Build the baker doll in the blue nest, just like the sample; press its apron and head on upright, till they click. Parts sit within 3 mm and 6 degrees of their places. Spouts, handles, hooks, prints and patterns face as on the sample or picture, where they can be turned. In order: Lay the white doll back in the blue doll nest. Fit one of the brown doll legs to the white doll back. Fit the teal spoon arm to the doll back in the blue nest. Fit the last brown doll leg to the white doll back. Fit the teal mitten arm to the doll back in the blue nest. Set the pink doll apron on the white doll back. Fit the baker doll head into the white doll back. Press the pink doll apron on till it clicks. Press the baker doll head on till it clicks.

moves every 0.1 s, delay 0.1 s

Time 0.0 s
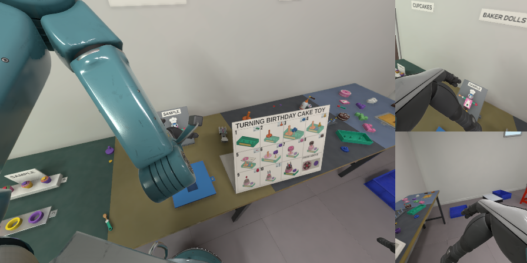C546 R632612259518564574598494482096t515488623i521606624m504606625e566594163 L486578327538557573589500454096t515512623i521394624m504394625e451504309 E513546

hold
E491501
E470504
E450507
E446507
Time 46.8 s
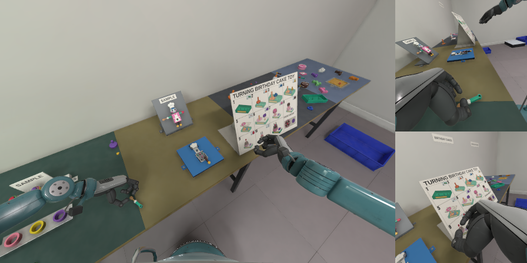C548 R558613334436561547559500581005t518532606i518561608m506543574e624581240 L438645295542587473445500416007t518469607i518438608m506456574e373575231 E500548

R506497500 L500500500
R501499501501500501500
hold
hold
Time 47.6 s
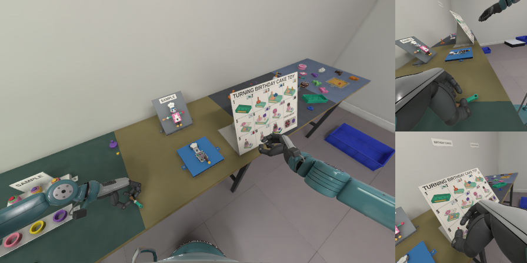C548 R560612334433557547557500582005t518532606i518561608m506543574e627577237 L441648293542587473445500416007t518469607i518438608m506456574e374576231 E500548

L507513495
L503510497
L501506499
hold
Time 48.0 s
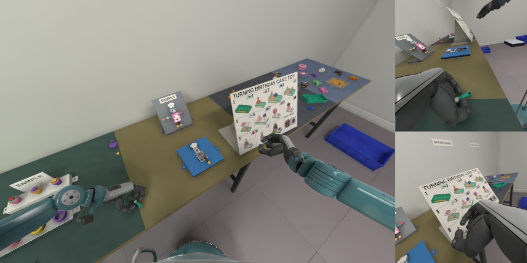C548 R560612334433557547557500582005t518532606i518561608m506543574e627577237 L444653291542587473445500416007t518469607i518438608m506456574e376580230 E500548

hold
Lt499497500i500503500
Lt499495500i500505500
hold
Li501505500
Li501505500
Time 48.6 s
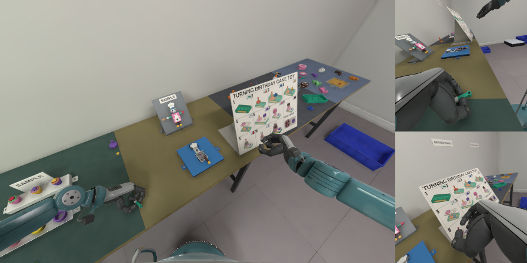C548 R560612334433557547557500582005t518532606i518561608m506543574e627577237 L444653291542587473445500416001t518465607i518442608m506456574e377580230 E500548

Li501503500
Lt500501499i500501499m500500499
Lm500500497
Lt500499499i500502499
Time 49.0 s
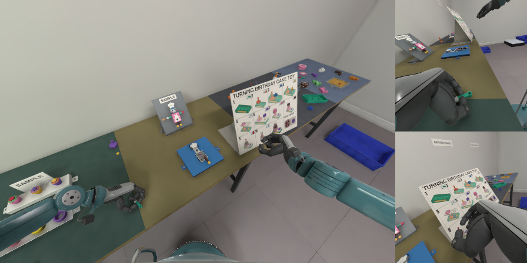C548 R560612334433557547557500582005t518532606i518561608m506543574e627577237 L444653291542587473445500416000t518465607i519444608m506456574e377580230 E500548

Lm500500497
hold
hold
L500489500500498500500
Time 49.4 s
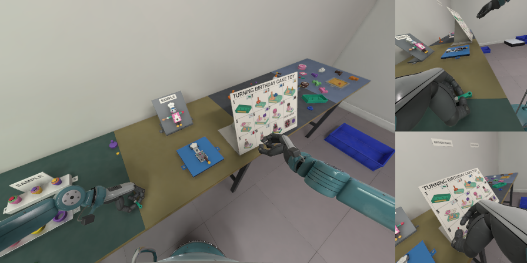C548 R560612334433557547557500582005t518532606i518561608m506543574e627577237 L444653291542587473445500416000t518465606i519445608m506456571e377580230 E500548

L502477501500495500500t500498499i500502499m500500498
L507466506500490500500
L514462512500485500500
L523464519499483500500
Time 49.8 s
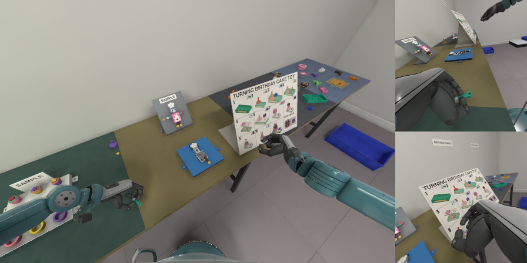C548 R560612334433557547557500582005t518532606i518561608m506543574e627577237 L445645292543587476452500412000t518465606i519445608m507456569e373574230 E500548

L529470526499481499500
L532477531500480499500
L534482534501480500500
L536487535501480501500
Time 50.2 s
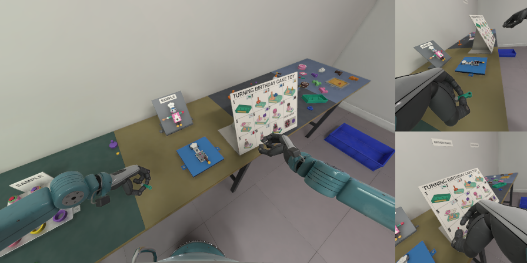C548 R560612334433557547557500582005t518532606i518561608m506543574e627577237 L456632302549586487476499403000t518465606i519445608m507456569e379584230 E500548

L537492535500480500500
L537497535500480500500
L538500535500480501500
L538504534501480501500
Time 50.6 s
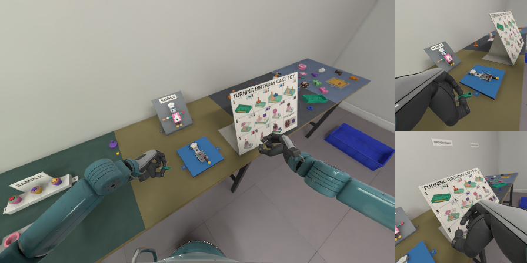C548 R560612334433557547557500582005t518532606i518561608m506543574e627577237 L472628318550587502505499400000t518465606i519445608m507456569e402605238 E500548

L538509534501480500500
L537515532500481500500e554509521
L535521530500481500500e540500527
L529527526501482501500e528496526
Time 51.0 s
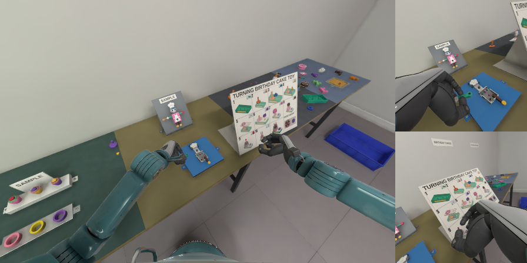C548 R560612334433557547557500582005t518532606i518561608m506543574e627577237 L487631333547587515533499406000t518465606i519445608m507456569e428613248 E500548

L522531520501484501500e523495520
L513530511501487500500e518498510
L506524504500491500500
R500500499 L502514500500495500500
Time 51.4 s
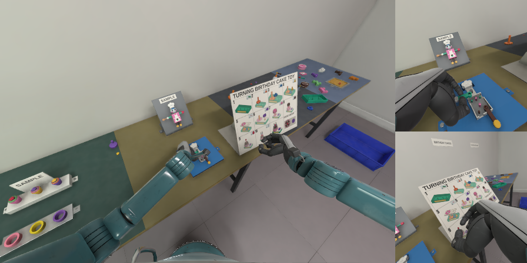C548 R560612334433557547557500582005t518532606i518561608m506543574e627577237 L497643342541587527554500416000t518465606i519445608m507456569e439611256 E500548

L500505500
hold
hold
hold
hold
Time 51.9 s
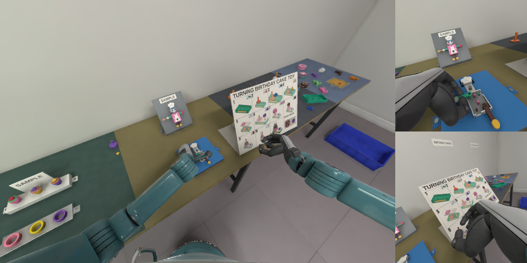C548 R560612333433557547557500582005t518532606i518561608m506543574e627577237 L497647342540587529558500419000t518465606i519445608m507456569e441611256 E500548

hold
L500502500501499501500
L500503500501498501500
L500505500501499501500
L499506500
L499506500
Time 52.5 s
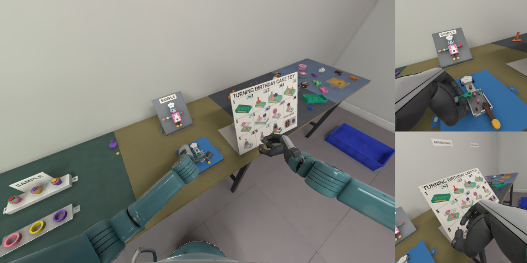C548 R560612333433557547557500582005t518532606i518561608m506543574e627577237 L497648342539587530559502420000t518465606i519445608m507456569e442611255 E500548

L500504500
L500503500
L500502500
hold
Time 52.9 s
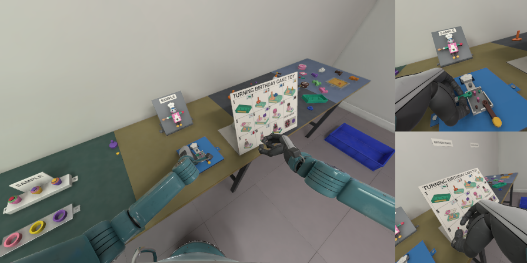C548 R560612333433557547557500582005t518532606i518561608m506543574e627577237 L497650342539587530559502419000t518465606i519445608m507456569e442612255 E500548

hold
hold
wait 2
Lt500499500i500501499
Lt501500500i500501500
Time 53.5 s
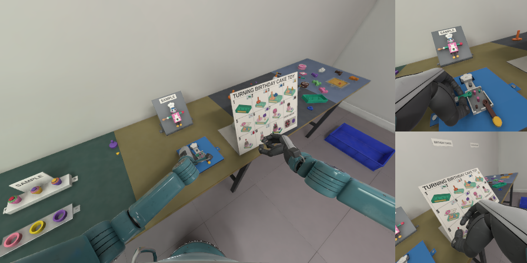C548 R560612333433557547557500582005t518532606i518561608m506543574e627577237 L497650342539587530559502419000t518465606i519445608m507456569e442612255 E500548

Lt500501500i500499500
Lt500502500i500498500
Lt500503501i500497500
Lt500503500i500497500
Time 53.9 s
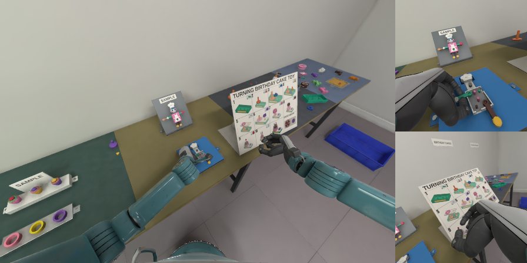C548 R560612333433557547557500582005t518532606i518561608m506543574e627577237 L497650342539587530559502419002t518467606i519443608m507456569e442612255 E500548

Li499495500m500500502
Lt499500500m500500504
Lt500499500m500500504
hold
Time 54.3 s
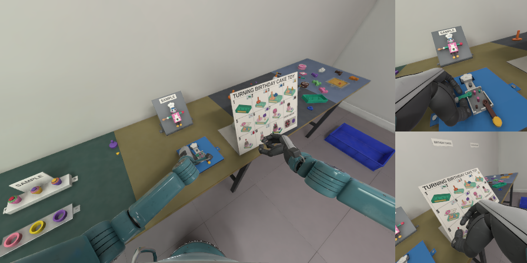C548 R560612333433557547557500582005t518532606i518561608m506543574e627577237 L497650342539587530559502419006t518469606i518438608m507456571e442612255 E500548

Lm500500502
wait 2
R501500501497497501500 L500490500
R502499502494494502500 L498479500500501500500
R503498506492491502500 L488471499500505499500e478498505
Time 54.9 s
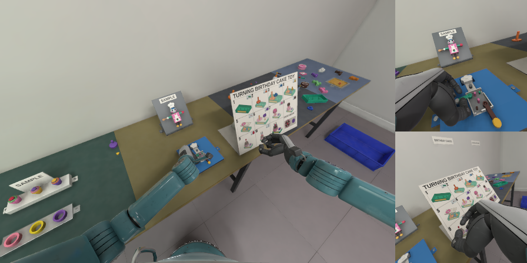C548 R561612334431558543555503584005t518532606i518561608m506543574e628575238 L497647342539587530559502419006t518468606i518438608m507457574e442612255 E500548

R503499510490489502500 L477470496500510499500e460496505
R503498512489486502500 L464474493500513499500e448493499
R504497510489485502500 L455479492500513498500e442490493
R505496503490485501500 L452482490500514498500e438485490
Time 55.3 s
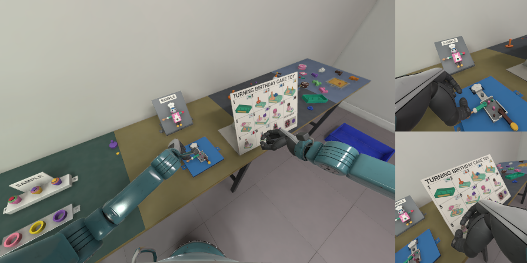C548 R562611337423561522539517590005t518532606i518561608m506543574e631566245 L486636340544586525547501412006t518468606i518438608m507457574e428610256 E500548

R503497495491484500500 L451482490500514498500e438478489
R501498491492483499500 L451481491501514498500e439471489
R500498489494482498500 L452481491500513498500e441465489
R499498488496481497500 L452482491499513498500
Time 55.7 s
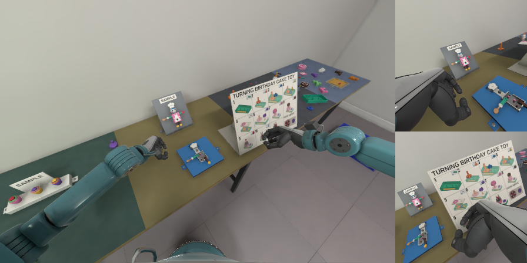C548 R563610334422562496518528594005t518532606i518561608m506543574e632559250 L465628336550585516528501404006t518468606i518438608m507457574e402601251 E500548

R499498488498481497500 L451482491499514498500
R499498488500481497500 L451482490500514498500
R499498488502481497500 L451482491500514498500
R499499488504481497500 L452482491499514498500
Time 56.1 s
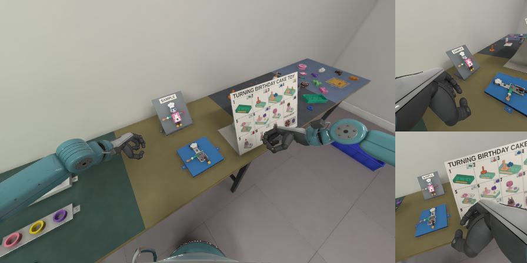C548 R563610328429565474493530595005t518532606i518561608m506543574e631559252 L445620331554584505509501400006t518468606i518438608m507457574e380582246 E500548

R500500488505482497500 L452482491499513499500
R500499487507483498500 L455483492499512499500
R500499488508483499500 L461485493499511498500
R500499488510484500500 L470488494499509498500
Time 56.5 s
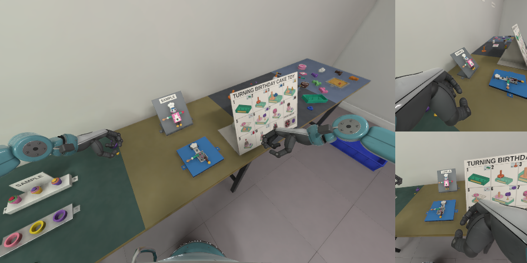C548 R563609322439571463470522593005t518532606i518561608m506543574e631560253 L426612327556583495491500400006t518468606i518438608m507457574e369560241 E500548

R500499489511484501500 L479491495500506499500
R500499489511486502500 L489495497500504499500
R500500490509488503500 L496498499
R501499493508491503500
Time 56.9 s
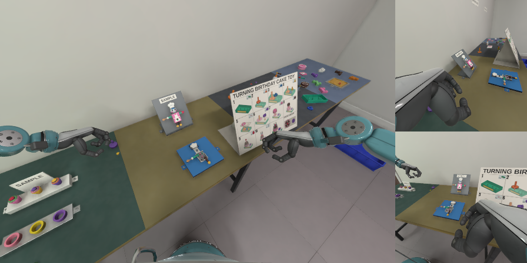C548 R563609318446575462450507586005t518532606i518561608m506543574e631560251 L418609326557582490483500402006t518468606i518438608m507457574e367554239 E500548

R501499495506493502500
R500500497503496501500
R500500499
hold
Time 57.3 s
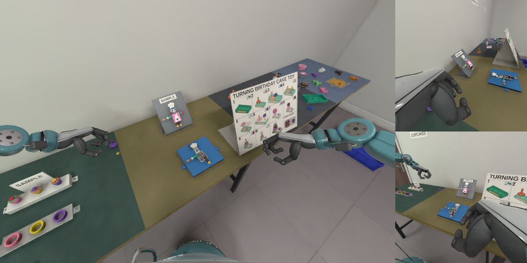C548 R563609316447577463442500582005t518532606i518561608m506543574e631560250 L418609326557582490482500402006t518468606i518438608m507457574e367554239 E500548

hold
B501498500
B504495499
B509490498
B514484497
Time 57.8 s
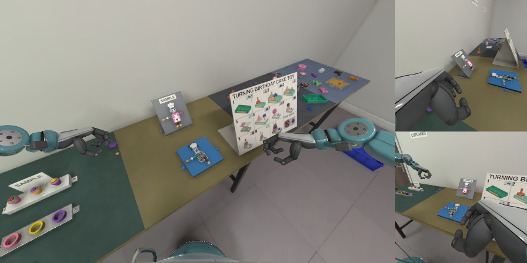C548 R564609316447577463443500582005t518532606i518561608m506543574e632561250 L418609326557582490482500402006t518468606i518438608m507457574e367554240 E500548

B518478497
B522473496
B526469495
B530465494
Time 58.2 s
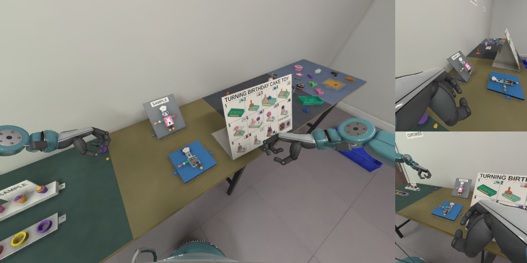C548 R564609316447577463443500582005t518532606i518561608m506543574e632561250 L418609326557582490482500402006t518468606i518438608m507457574e367554239 E500548

B533460493
B536456492
B539454492
B541451492
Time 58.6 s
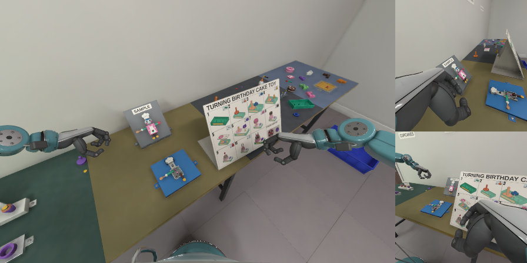C548 R564609316447577463443500582005t518532606i518561608m506543574e632561250 L418609326557582490482500402006t518468606i518438608m507457574e367554239 E500548

B543449491
B544447491
B545446491
B546445490
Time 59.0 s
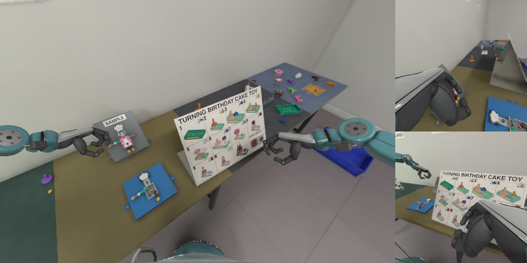C548 R564609316447577463443500582005t518532606i518561608m506543574e631561250 L418609326557582490482500402006t518468606i518438608m507457574e367554239 E500548

B546445490
B545446491
B544447491
B543448491
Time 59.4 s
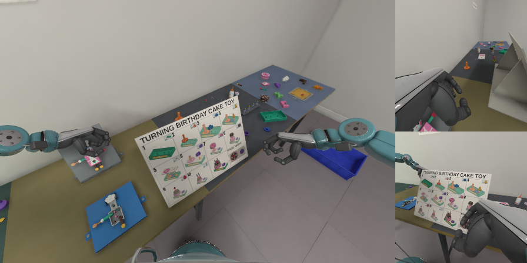C548 R564609316447576463443500582005t518532606i518561608m506543574e631561250 L418609325557582490482500402006t518468606i518438608m507457574e367554239 E500548

B541450492
B539454492
B537457492
B533460493
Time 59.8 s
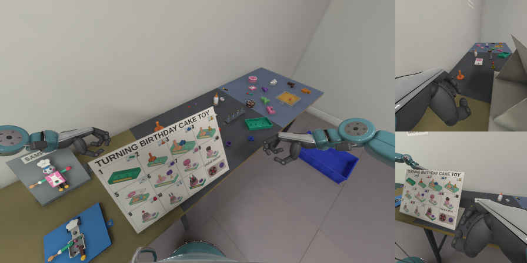C548 R563609316447576463443500582005t518532606i518561608m506543574e631561250 L418609325557582490482500402006t518468606i518438608m507457574e367554239 E500548

B530464494
B526469495
B522474496
B518479496
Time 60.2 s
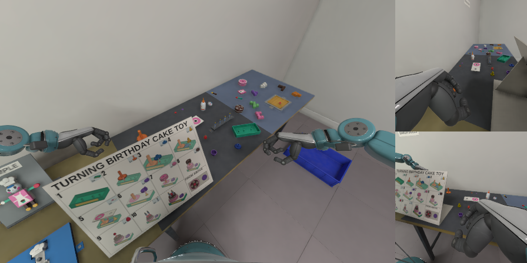C548 R563609316447576463443500582005t518532606i518561608m506543574e631561250 L418609325557582490482500402006t518468606i518438608m507457574e367554239 E500548

B514484497
B509489498
B505494499
B503497499
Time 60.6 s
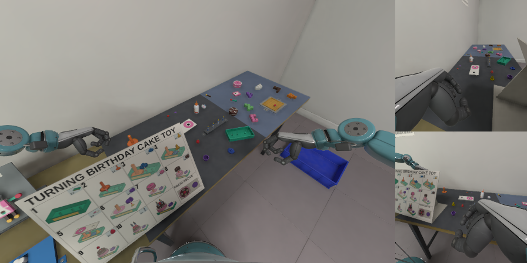C548 R563609316447576463443500582005t518532606i518561608m506543574e631561250 L418609325557582490482500402006t518468606i518438608m507457574e367554239 E500548

B505496499
B510491498
B517486497
B523482496
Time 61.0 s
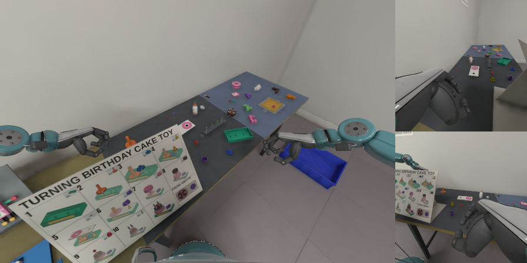C548 R564609316448577463443500582005t518532606i518561608m506543574e632561250 L418609326557582490482500402006t518468606i518438608m507457574e368554240 E500548

B528478495
B532473494
B536469494
B540466493
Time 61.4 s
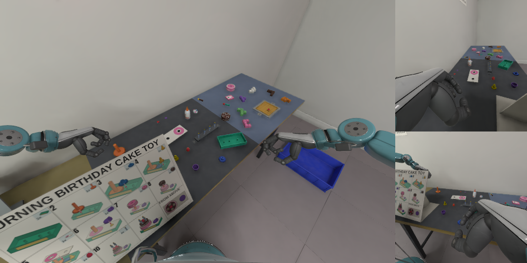C548 R564609316448577463443500582005t518532606i518561608m506543574e632561250 L418609326557582490482500402006t518468606i518438608m507457574e368554239 E500548

B544464492
B547462491
B550459491
B552457491
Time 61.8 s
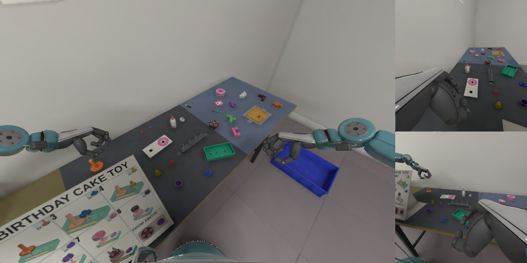C548 R564609316447577463443500582005t518532606i518561608m506543574e632561250 L418609326557582490482500402006t518468606i518438608m507457574e367554239 E500548

B553455491
B554455490
B555454490
B555454490
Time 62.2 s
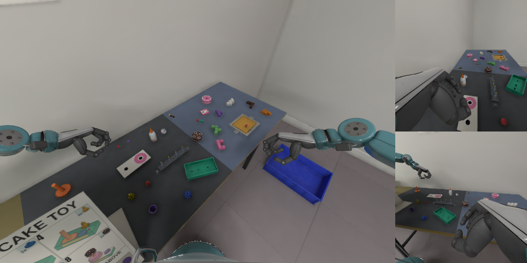C548 R564609316447577463443500582005t518532606i518561608m506543574e631561250 L418609326557582490482500402006t518468606i518438608m507457574e367554239 E500548

B554455490
B553456490
B552457490
B550459491
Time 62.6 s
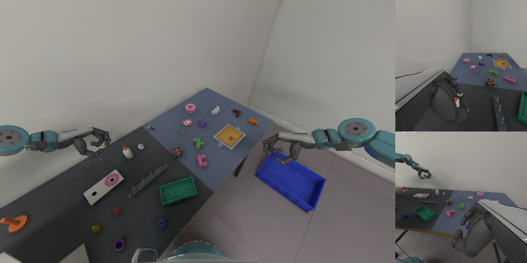C548 R564609316447577463443500582005t518532606i518561608m506543574e631561250 L418609326557582490482500402006t518468606i518438608m507457574e367554239 E500548

B547461492
B543464492
B539467493
B536470494
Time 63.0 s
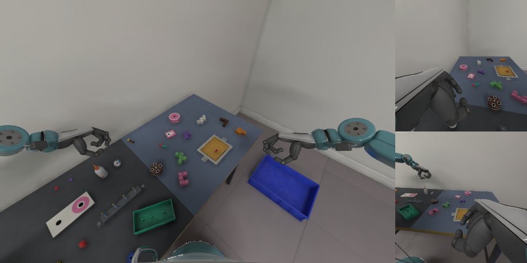C548 R564609316447576463443500582005t518532606i518561608m506543574e631560250 L418609325557582490482500402006t518468606i518438608m507457574e367554239 E500548

B532474494
B527478495
B521482496
B516486497
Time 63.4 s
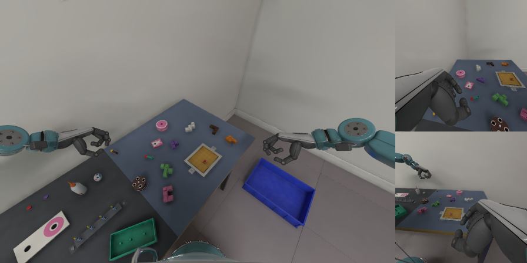C548 R563609316447576463443500582005t518532606i518561608m506543574e631561250 L418609325557582490482500402006t518468606i518438608m507457574e367554239 E500548

B511491498
B506496499
hold
hold
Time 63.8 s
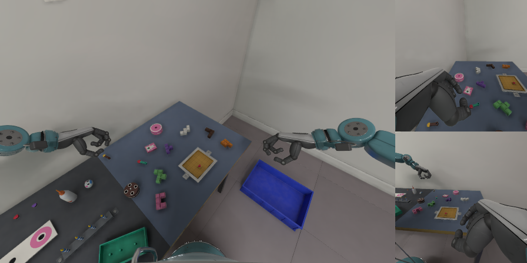C548 R563609316447576463443500582005t518532606i518561608m506543574e631561250 L418609325557582490482500402006t518468606i518438608m507457574e367554239 E500548

hold
hold
L499501501
L494507504501501503500
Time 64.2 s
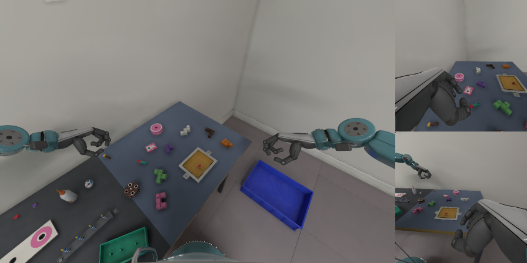C548 R564609316447576463443500582005t518532606i518561608m506543574e631561250 L418609326557582490482500402006t518468606i518438608m507457574e367554239 E500548

L488514508501502507500
L481522514502503511500
L475527518503504513500
L471530520504505515500
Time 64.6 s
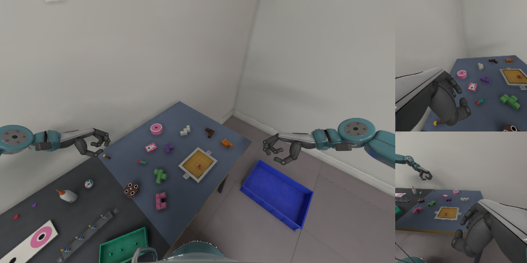C548 R564609316447577463443500582005t518532606i518561608m506543574e631561250 L413615329549587490480500402006t518468606i518438608m507457574e369560242 E500548

L470532521504505516500
L470534521504505517500
L472536519505505517500
L476535516505504515500
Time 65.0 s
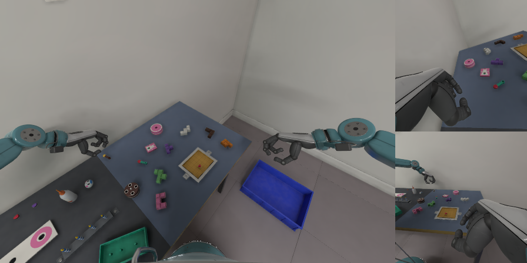C548 R564609316447577463443500582005t518532606i518561608m506543574e631561250 L399629338528596492472500404006t518468606i518438608m507457574e374569249 E500548

L481533513504504513500
L487528509504503511500
L492522506503502508500
L496512502502501505500
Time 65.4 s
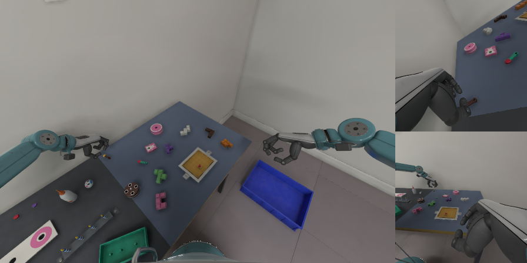C548 R564609316447577463443500582005t518532606i518561608m506543574e631561250 L391643343509600497467500406006t518468606i518438608m507457574e379576254 E500548

L499504501
hold
hold
hold
hold
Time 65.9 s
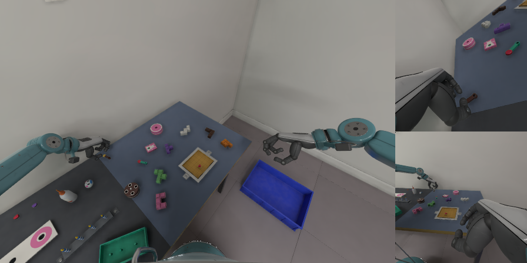C548 R564609316447577463443500582005t518532606i518561608m506543574e631561250 L389646344505600498466500406006t518468606i518438608m507457574e380578255 E500548

hold
L500506500
L501512500
L501515499
L501513500
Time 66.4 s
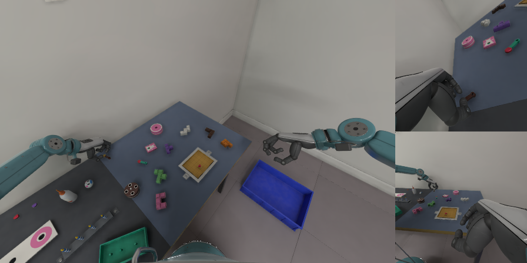C548 R564609316447577463443500582005t518532606i518561608m506543574e631561250 L390649344505600498466500406006t518468606i518438608m507457574e381579255 E500548

L500510500
L500507500
L500504500
hold
